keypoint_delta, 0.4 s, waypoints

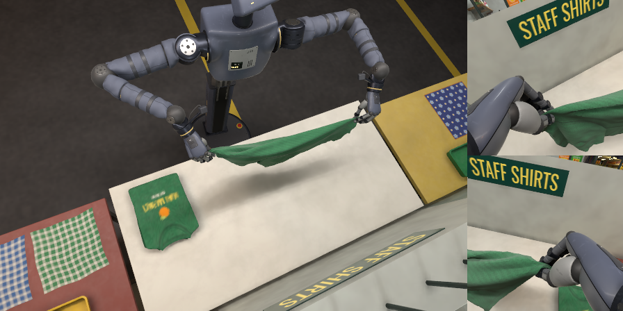R 31 1112 419, 52 86 -1, 27 -17 -95, 0, tips 16 38 125, 21 50 126, 7 48 126, -13 47 121, -28 49 109. L 683 1112 617, -29 92 -25, -27 17 95, 0, tips 15 -35 125, 22 -50 126, 2 -49 126, -13 -47 122, -27 -49 109. Base. Camera 1584, 10 93 35, 99 -11 0

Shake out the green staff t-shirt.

R500532500498500504501499496t503538480i497478490m498488493r500501500l500501500 L500532500t504463481i496522489m503512494r500500500l500500500 B500500500
